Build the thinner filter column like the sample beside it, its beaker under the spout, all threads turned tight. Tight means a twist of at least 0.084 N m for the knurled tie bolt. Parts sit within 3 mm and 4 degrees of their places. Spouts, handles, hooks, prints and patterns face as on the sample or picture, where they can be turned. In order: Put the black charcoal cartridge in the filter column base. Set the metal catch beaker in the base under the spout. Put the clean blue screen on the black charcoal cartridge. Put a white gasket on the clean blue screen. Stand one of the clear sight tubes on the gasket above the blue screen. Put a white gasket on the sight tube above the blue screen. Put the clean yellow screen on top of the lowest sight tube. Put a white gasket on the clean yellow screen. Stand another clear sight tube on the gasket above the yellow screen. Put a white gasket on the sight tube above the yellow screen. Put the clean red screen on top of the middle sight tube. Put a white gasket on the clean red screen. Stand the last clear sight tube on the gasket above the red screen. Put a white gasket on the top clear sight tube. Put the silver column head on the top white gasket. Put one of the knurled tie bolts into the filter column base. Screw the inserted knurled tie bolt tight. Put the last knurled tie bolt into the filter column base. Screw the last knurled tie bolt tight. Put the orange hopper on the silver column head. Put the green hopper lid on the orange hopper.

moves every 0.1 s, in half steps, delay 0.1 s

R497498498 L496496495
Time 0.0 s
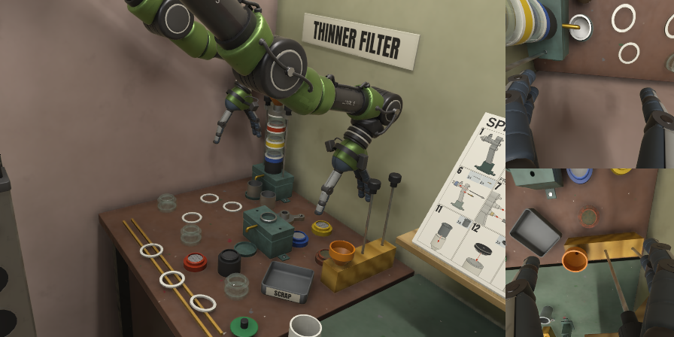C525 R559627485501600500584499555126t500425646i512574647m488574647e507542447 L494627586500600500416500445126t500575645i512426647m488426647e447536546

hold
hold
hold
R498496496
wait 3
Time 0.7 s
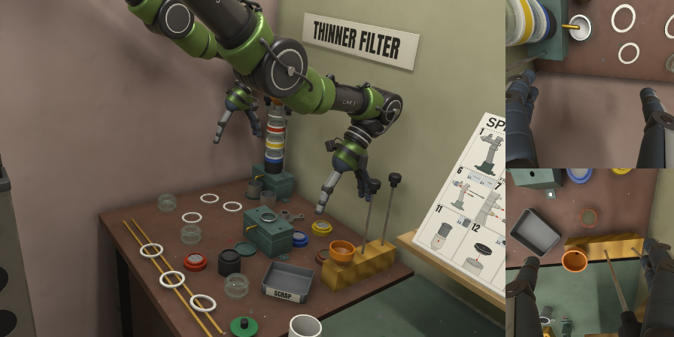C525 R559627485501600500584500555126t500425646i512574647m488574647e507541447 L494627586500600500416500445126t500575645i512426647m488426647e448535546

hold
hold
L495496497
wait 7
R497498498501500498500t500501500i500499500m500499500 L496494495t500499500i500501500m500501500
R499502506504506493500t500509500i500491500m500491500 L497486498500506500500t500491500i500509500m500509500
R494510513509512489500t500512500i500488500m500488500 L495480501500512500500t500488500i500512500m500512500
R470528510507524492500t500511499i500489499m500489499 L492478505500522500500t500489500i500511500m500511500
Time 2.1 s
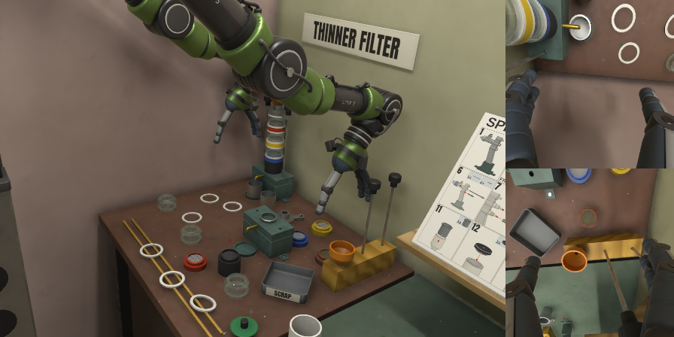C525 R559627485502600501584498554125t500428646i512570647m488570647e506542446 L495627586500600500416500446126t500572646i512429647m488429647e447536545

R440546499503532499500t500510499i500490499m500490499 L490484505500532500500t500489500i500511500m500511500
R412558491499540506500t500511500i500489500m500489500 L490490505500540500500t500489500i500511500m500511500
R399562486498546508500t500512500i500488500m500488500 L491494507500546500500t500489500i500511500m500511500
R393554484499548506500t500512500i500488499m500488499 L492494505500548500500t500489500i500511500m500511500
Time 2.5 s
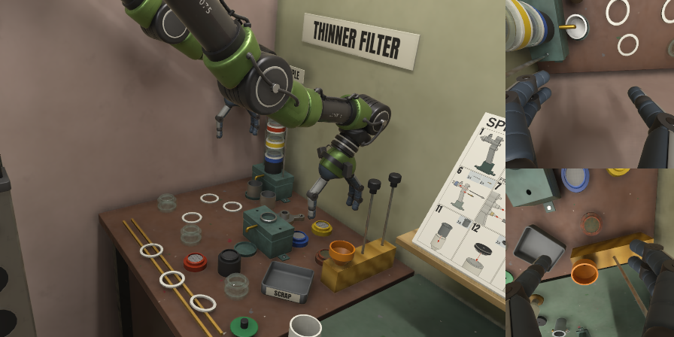C525 R552634487504600502592496540095t500443645i512555646m488555646e500549443 L494624588500600500408500460095t500557646i512444647m488444647e446538544

R390546481499548506500t500512495i500488495m500488495 L493494500500548500500t500489497i500511496m500511496
R387534479500548504500t500509500i500493500m500493500 L492492493503548499500t500489492i500511491m500511491
R385528477499548502500t500503497i500497496m500497496 L495490490503548499500t500491494i500506497m500506497
R385524477499548502500t500507499i500495499m500495499 L496490484502548501500t500487498i500509499m500509499
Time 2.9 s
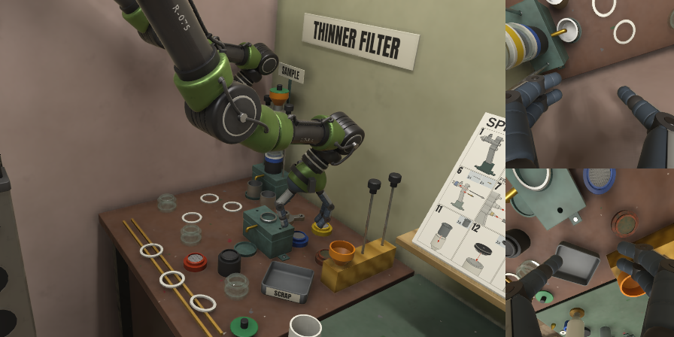C525 R532643484501600500600499509066t500458644i512541644m488541644e481563432 L493624588500600500400500490063t500541641i512461641m488461641e443544539

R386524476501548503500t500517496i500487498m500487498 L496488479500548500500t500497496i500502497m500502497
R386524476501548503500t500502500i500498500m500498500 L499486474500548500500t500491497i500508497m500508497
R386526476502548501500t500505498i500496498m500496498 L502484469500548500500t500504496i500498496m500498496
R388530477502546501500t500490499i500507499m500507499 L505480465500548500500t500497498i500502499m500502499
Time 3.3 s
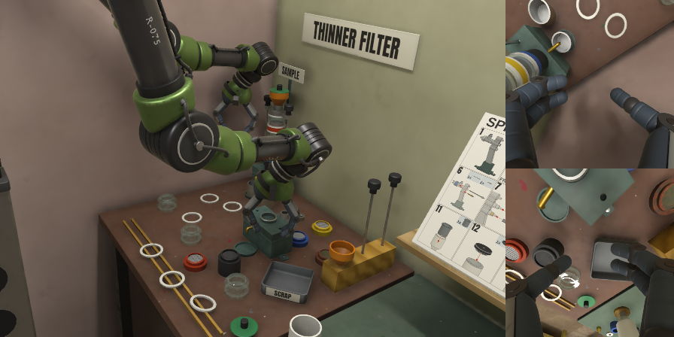C525 R515647481500600500599500485047t500469641i512533643m488533643e469568423 L493622585500600500401500515050t500533637i512466639m488466639e440549534

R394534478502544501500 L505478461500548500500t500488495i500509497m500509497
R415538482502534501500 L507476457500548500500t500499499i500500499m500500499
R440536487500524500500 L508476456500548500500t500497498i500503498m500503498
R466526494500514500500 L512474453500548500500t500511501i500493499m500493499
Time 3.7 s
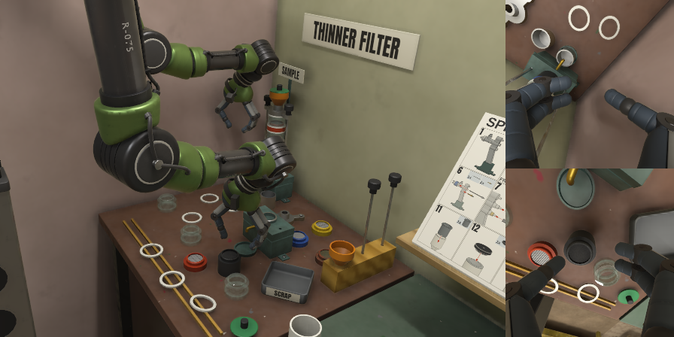C525 R497652478500600500592500461062t500460640i512539642m488539642e455571411 L494619579500600500409500542038t500526634i512471637m488471637e436554527

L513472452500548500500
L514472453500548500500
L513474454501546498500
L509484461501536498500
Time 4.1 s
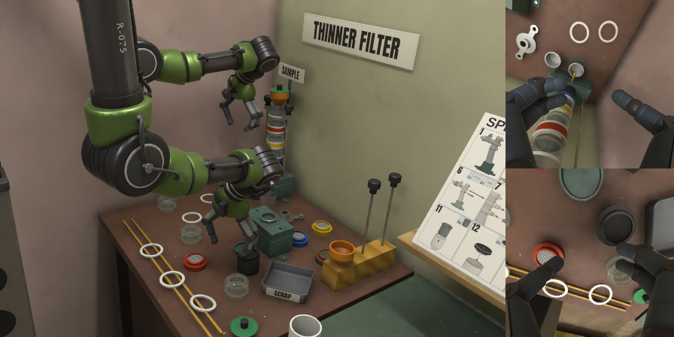C525 R493656477500600500589500455063t500459640i512540642m488540642e453571409 L496614572500600500424500566054t500536635i512465636m488465636e432559521

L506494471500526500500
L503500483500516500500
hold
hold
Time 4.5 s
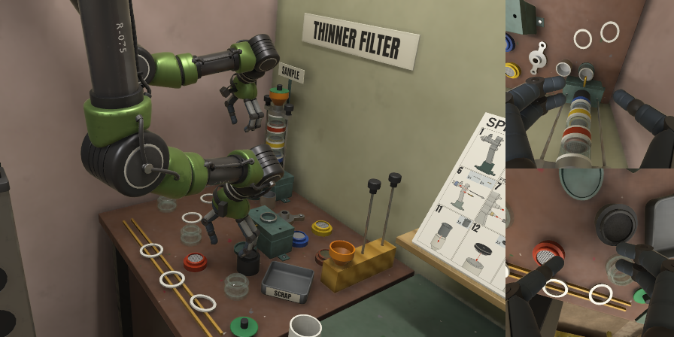C525 R493656477500600500589500455063t500459640i512540642m488540642e453571409 L498613567500600500437500578055t500537635i512464636m488464636e430561517

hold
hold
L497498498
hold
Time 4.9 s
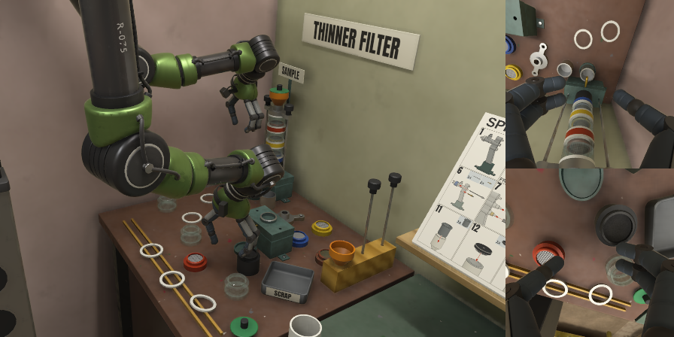C525 R493656477500600500589500455063t500459640i512540642m488540642e453571409 L498613566500600500438500579055t500537635i512464636m488464636e430561517

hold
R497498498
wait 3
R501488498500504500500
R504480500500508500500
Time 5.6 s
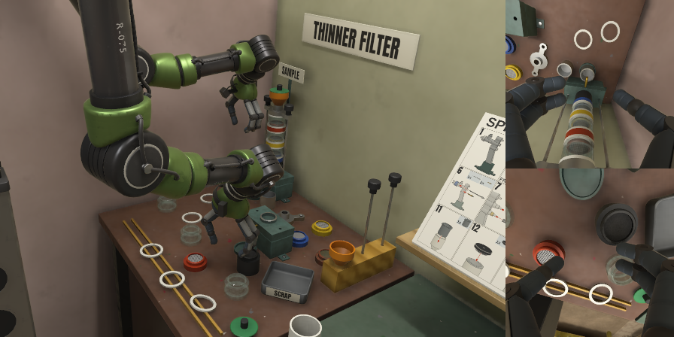C525 R493656477500600500589500455063t500459640i512540642m488540642e453571409 L498613566500600500438500579055t500537635i512464636m488464636e430561517

R509478501500518500500
R515484502500528500500
R520490502500536500500
R523494505500542500500
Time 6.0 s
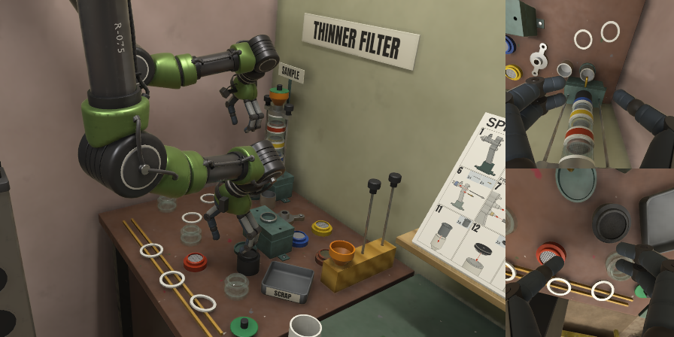C525 R494653477500600500585500447063t500459640i512540642m488540642e452571408 L498613566500600500438500579055t500537635i512464636m488464636e430561517

R523496505501544498500
R525498506501546498500
R526500504501546498500
R526502504500546500500
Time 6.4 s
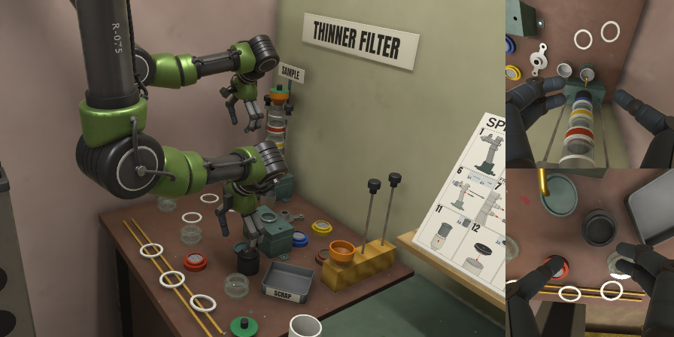C525 R499652478500600500569500428063t500459640i512540642m488540642e451571407 L498613566500600500438500579055t500537635i512464636m488464636e430561517

R524506503500544500500
R521508503500540500500
R515514502501532498500
R511516502501522498500
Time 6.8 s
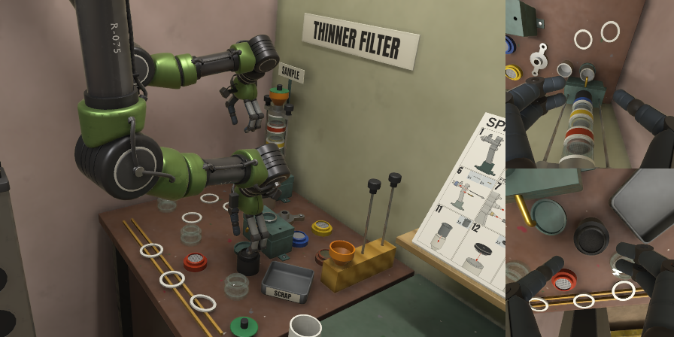C525 R503653479500600500549500413063t500459640i512540642m488540642e451571407 L498613566500600500438500579055t500537635i512464636m488464636e430561517

R505514499
R503508499500506500500
hold
R498500499
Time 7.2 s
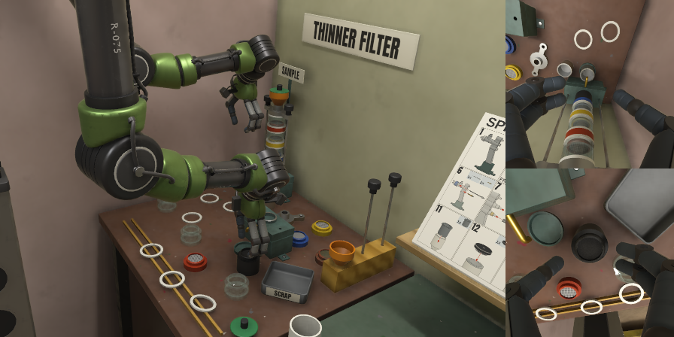C525 R505656479500600500540500408063t500459640i512540642m488540642e451571407 L498613566500600500438500579055t500537635i512464636m488464636e430561517

hold
hold
R500510500
R501526503
R501542503
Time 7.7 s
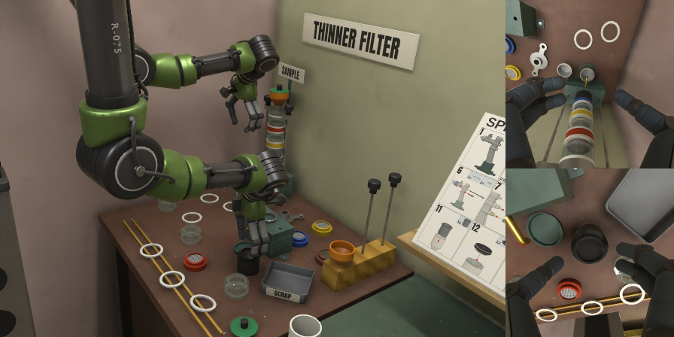C525 R505657479500600500539500408063t500459640i512540642m488540642e451571407 L498613566500600500438500579055t500537635i512464636m488464636e430561517

R501550503
R500546500
R499536497
R499520497
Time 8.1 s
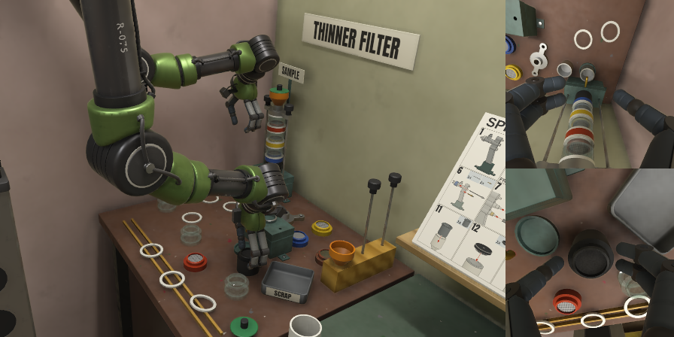C525 R505665479500600500539500408063t500459640i512540642m488540642e454571410 L498613566500600500438500579055t500537635i512464636m488464636e430561517

R498510499
hold
hold
hold
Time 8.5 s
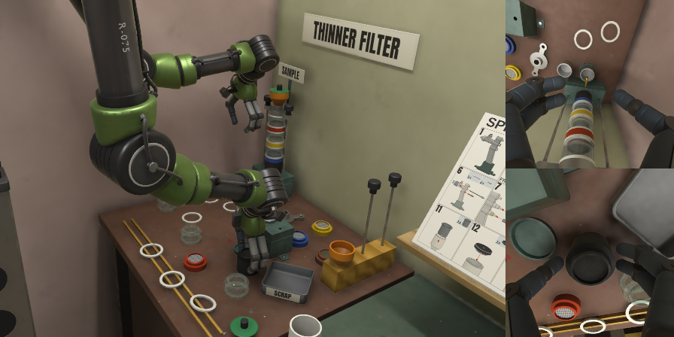C525 R505667479500600500539500408063t500459640i512540642m488540642e455571411 L498613566500600500438500579055t500537635i512464636m488464636e430561517

Rt500504494i500496494m500496494
Rt500505493i500495493m500495493
Rt500505493i500496493m500496493
Rt500505494i500496494m500496494
Rt500505496i500496496m500496496
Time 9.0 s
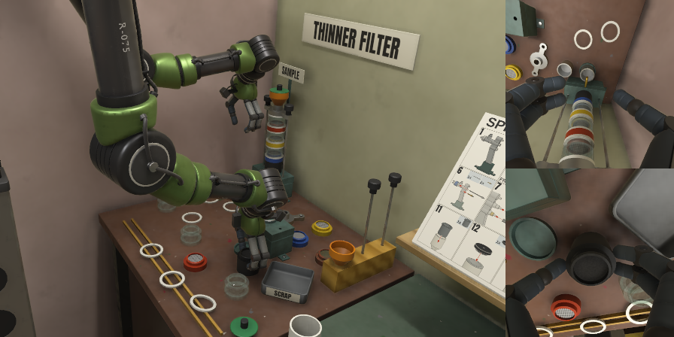C525 R505667479500600500539500408052t500465633i512534634m488534634e455571411 L498613566500600500438500579055t500537635i512464636m488464636e430561517

Rt500499501i500500499m500501500
Rt500502500i500499501m500499501
Rt500506499i500496500m500496500
R498496499t500509497i500494499m500493499
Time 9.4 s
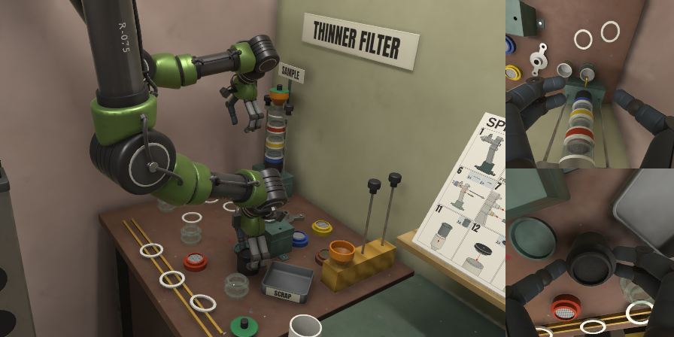C525 R505667479500600500539500408051t500466632i512533633m488534633e455571411 L498613566500600500438500579055t500537635i512464636m488464636e430561517

R498486499
R498470499m500494498
R500448507
R503426518
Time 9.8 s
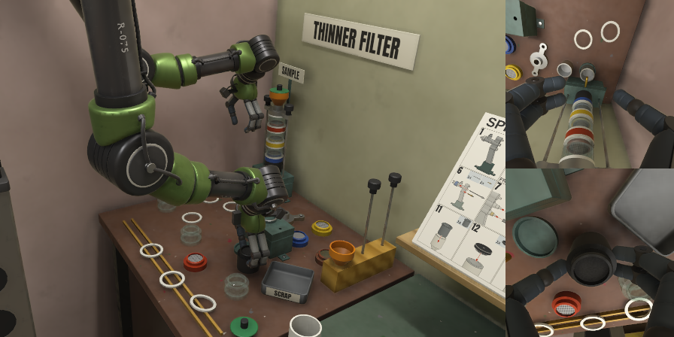C525 R505664479500600500539500408048t500467631i512533633m488533633e455571410 L498613566500600500438500579055t500537635i512464636m488464636e430561517

R510408538i500494498
R514402558
R524410580
R535428593
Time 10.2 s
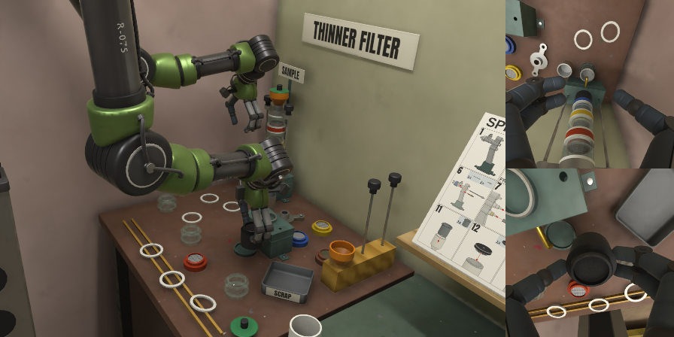C525 R507650486500600500539500408048t500467631i512532632m488533633e454571410 L498613566500600500438500579055t500537635i512464636m488464636e430561517

R542450600
R544472597
R537490578
R526502553
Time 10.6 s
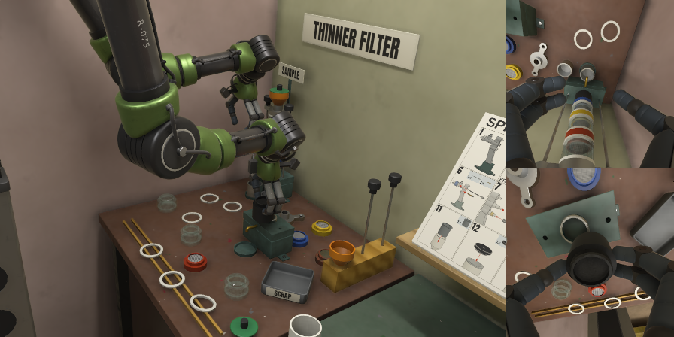C525 R514642503500600500539500408048t500467631i512532632m488533633e464569421 L498613566500600500438500579055t500537635i512464636m488464636e430561517

R514506527
hold
hold
hold
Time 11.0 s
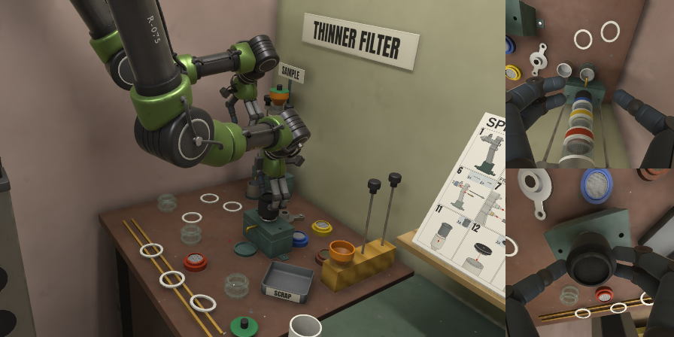C525 R517643508500600500539500408048t500467631i512532632m488533633e469567428 L498613566500600500438500579055t500537635i512464636m488464636e429561517

hold
hold
R500506500
R501514503
R501520503
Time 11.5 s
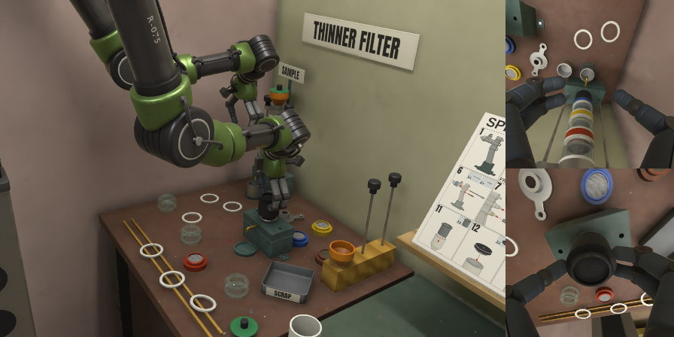C525 R517643508500600500539500408048t500467631i512532632m488533633e469567428 L498613566500600500438500579055t500537635i512464636m488464636e430561517

R500520500
R500520500
R498516499
R498510499
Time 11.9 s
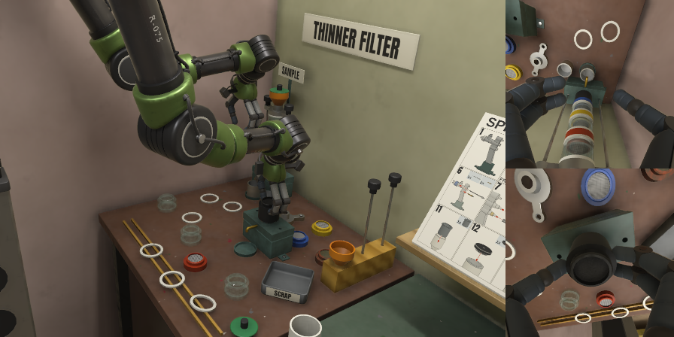C525 R518647508500600500539500408048t500467631i512532632m488533633e470567429 L498613566500600500438500579055t500537635i512464636m488464636e430561517

R498504499
hold
hold
Rt500505499i500496500m500495499
Rt500502500i500499500m500498500
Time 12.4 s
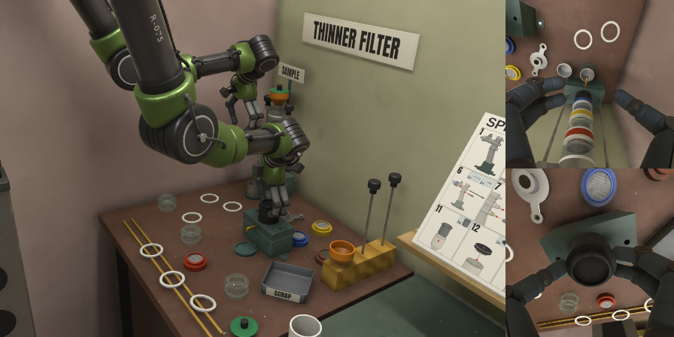C525 R518648508500600500539500408049t500466632i512533633m488533633e470567430 L498613566500600500438500579055t500537635i512464636m488464636e430561517

Rt500499501i500501501m500501501
Rt500498503i500502503m500502503
Rt500497505i500503505m500503505
Rt500496506i500504506m500504506
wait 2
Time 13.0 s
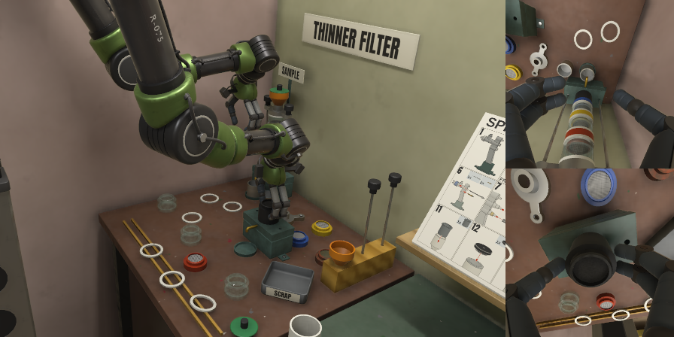C525 R518649508500600500539500408058t500462637i512537638m488537638e470567429 L498613566500600500438500579055t500537635i512464636m488464636e430561517

R498496499t500499501i500501501m500501501
R497480498
R497462498t500499500
R498448499
R499448497
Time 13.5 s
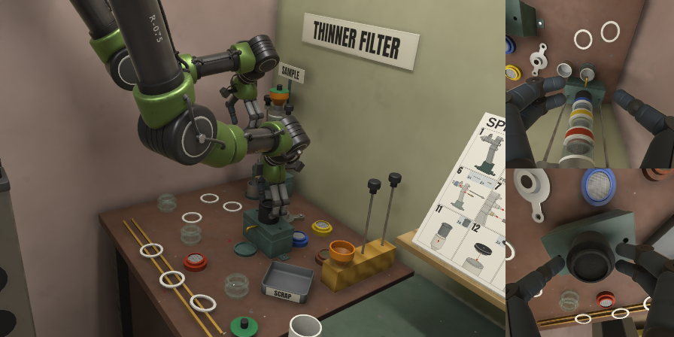C525 R517646508500600500539500408061t500460639i512539640m488539640e470567429 L498613566500600500438500579055t500537635i512464636m488464636e430561517

R499460497
hold
R498492499
hold
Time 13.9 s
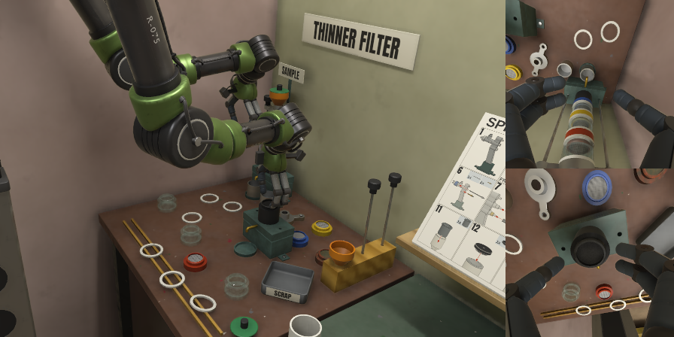C525 R517639508500600500539500408062t500460639i512539640m488539640e468567427 L498613566500600500438500579055t500537635i512464636m488464636e430561517

hold
hold
R503480499i500500499m500500499
R512458503
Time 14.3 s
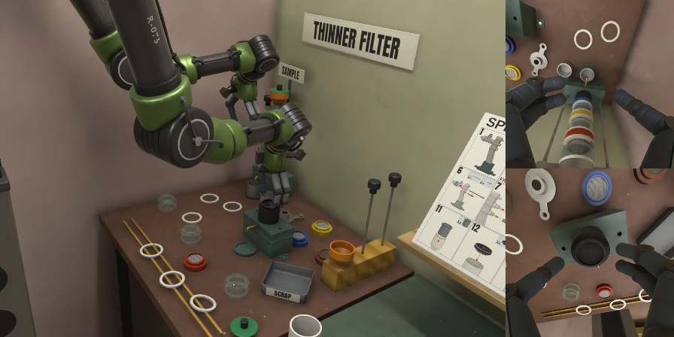C525 R517639508500600500539500408062t500460639i512539640m488539640e469567427 L498613566500600500438500579055t500537635i512464636m488464636e430561517

R532432510
R555416517
R577410523
R593412528
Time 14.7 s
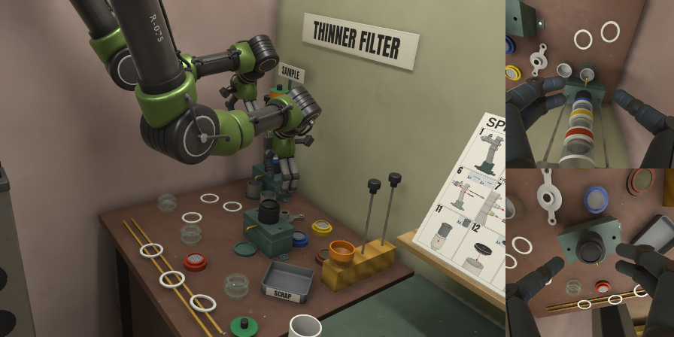C525 R524628510500600500539500408062t500460639i512539639m488539639e471566429 L498613566500600500438500579055t500537635i512464636m488464636e430561517

R596420530
R593428528
R575448522
R555470514
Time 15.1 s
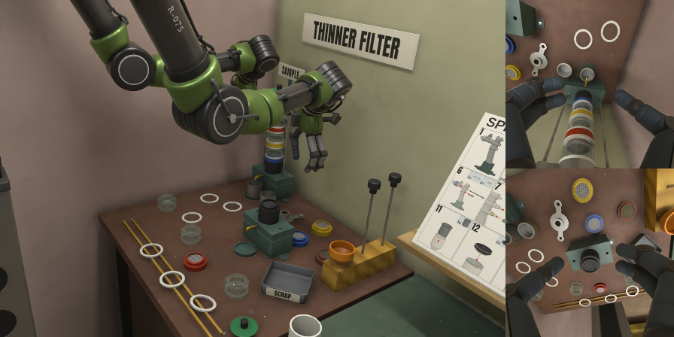C525 R540615515500600500539500408062t500460639i512539639m488539639e483560438 L498613566500600500438500579055t500537635i512464636m488464636e430561517

R528486508
R512494503
hold
hold
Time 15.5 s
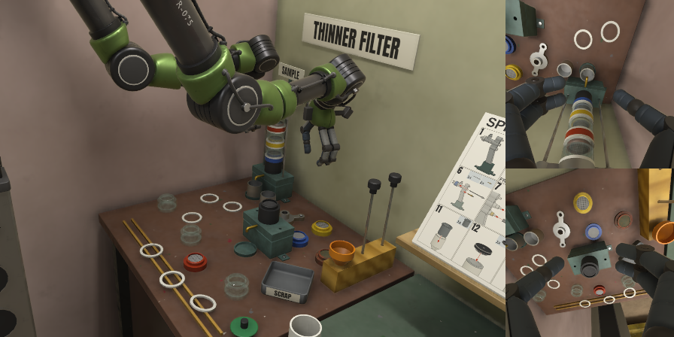C525 R545613517500600500539500408062t500460639i512539639m488539639e488556441 L498613566500600500438500579055t500537635i512464636m488464636e429561517

hold
R498502499 L498502499
R498510499e503508502 L498510499e505508503
R497522498e502522501 L498522499e505520503
R497536498e502538501 L498536499e505536503
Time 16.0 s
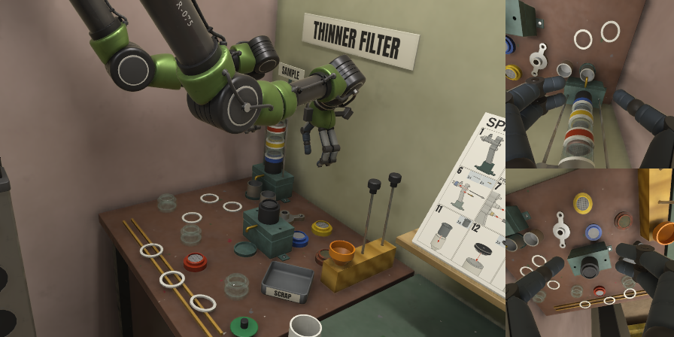C525 R545614517500600500539500408062t500460639i512539639m488539639e488556442 L498614566500600500438500579055t500537635i512464636m488464636e429561517

R497548498e503546502 L498548499e503546502
R498560499e503550502 L498560499e503550502
R498562499e503550502 L498562499e503552502
R499558497e503550502 L498558499e503552502
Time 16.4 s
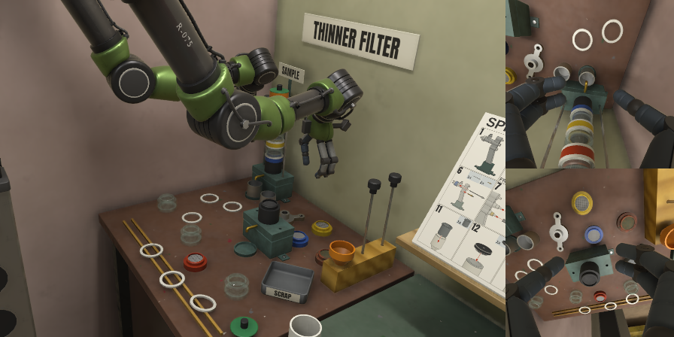C525 R545624517500600500539500408062t500460639i512539639m488539639e488566442 L498624566500600500438500579055t500537635i512464636m488464636e429571517

R499554497e503550502 L498552499e503552502
R499552497e503552502 L497552498e503552502
R498552499e503552502 L498552496e503552502
R498552499e503552502 L499554497e503552502
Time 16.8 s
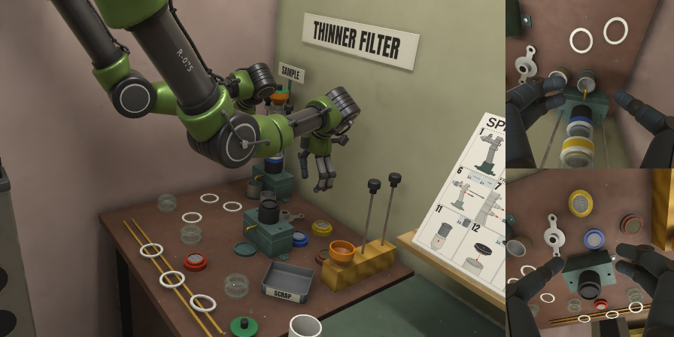C525 R545632517500600500539500408062t500460639i512539639m488539639e488573441 L498632566500600500438500579055t500537635i512464636m488464636e429577517

R498554499e503552502 L498554499e505552503
R498554499e503552502 L498554499e505552503
R498552499e503552502 L498552499e503552502
R498550499e503552502 L498550499e503552502
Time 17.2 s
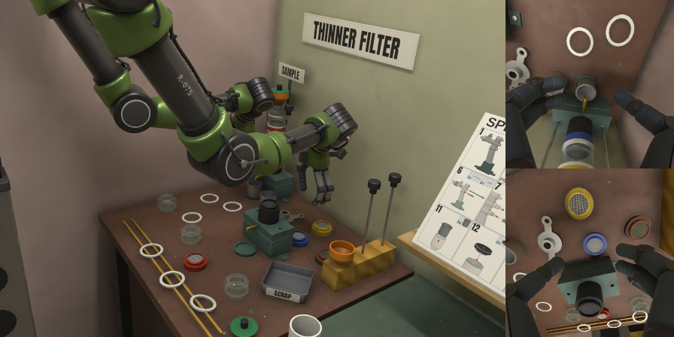C525 R545642517500600500539500408062t500460639i512539639m488539639e488582442 L498642566500600500438500579055t500537635i512464636m488464636e429587517

R498552499e503552502 L498550499e503552502
R498552499e503552502 L498550499e503552502
R498552499e503552502 L498552499e503552502
R498550499e503552502 L498552499e503552502
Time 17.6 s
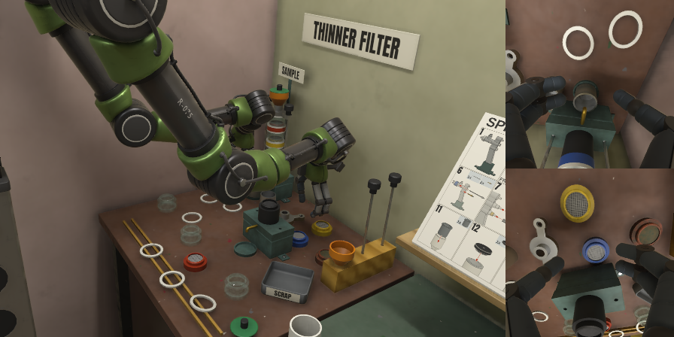C525 R545651517500600500539500408062t500460639i512539639m488539639e488591442 L498651566500600500438500579055t500537635i512464636m488464636e429596517

R498546499e503552502 L498548499e503552502
R498538499e502552501 L498540499e503550502
R498526499e502536501 L498526499e503536502
hold
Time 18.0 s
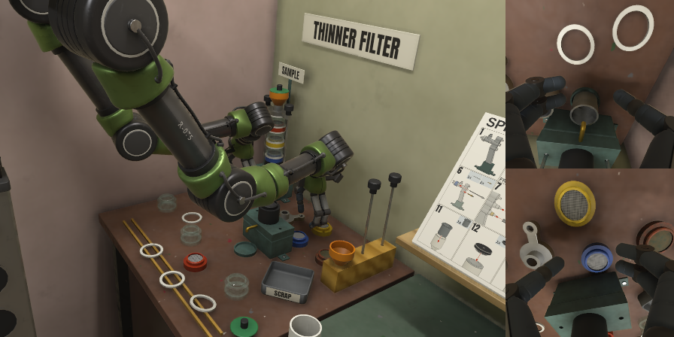C525 R545658517500600500539500408062t500460639i512539639m488539639e488600442 L498659566500600500438500579055t500537635i512464636m488464636e429605517

hold
hold
R495484485 L502488497501496498500
R494470468 L509478493504494498500
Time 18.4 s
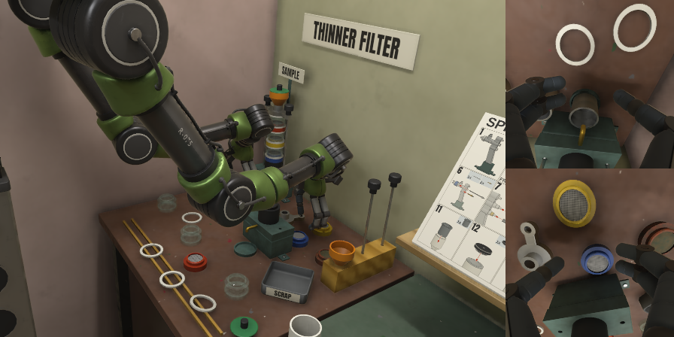C525 R545659517500600500539500408062t500460639i512539639m488539639e488603442 L498659566500600500438500579055t500537635i512464636m488464636e430607517

R485460435 L522474490506486494500
R478460405 L534480486510480492500
R472464380 L546488481512472488500
R472468369 L557492478515468486500
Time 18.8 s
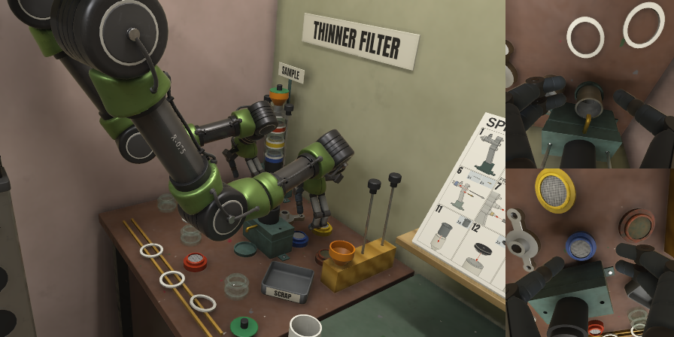C525 R543653506500600500539500408062t500460639i512539639m488539639e484607436 L502656565504600504432500573055t500537635i512464636m488464636e431607517

R471476361 L563498477515464486500
R472484360 L565500478517464487500
R473490362 L561504481516466489500
R478496370 L555508482516468489500
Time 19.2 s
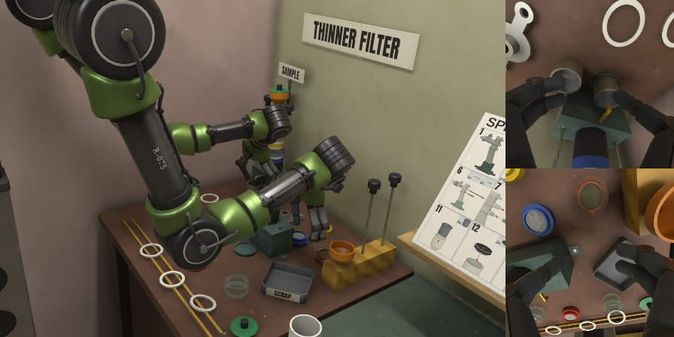C525 R538649483500600501539500408062t500460639i512539639m488539639e475613423 L513656562509599514418499558055t500537635i512464636m488464636e439603516

R481506395 L542514485512476491500
R487514425 L528518489509482493500
R491514457 L513514494
L507508497
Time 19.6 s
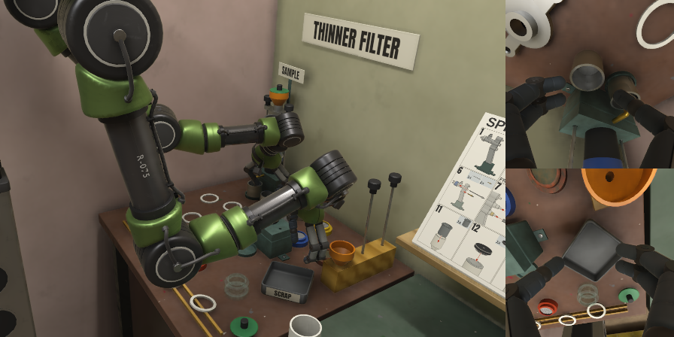C525 R535650466500600500539500408062t500460639i512539639m488539639e467616414 L520658559511597523411499546055t500537635i512464636m488464636e446598515

hold
hold
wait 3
L497498501
L496496500
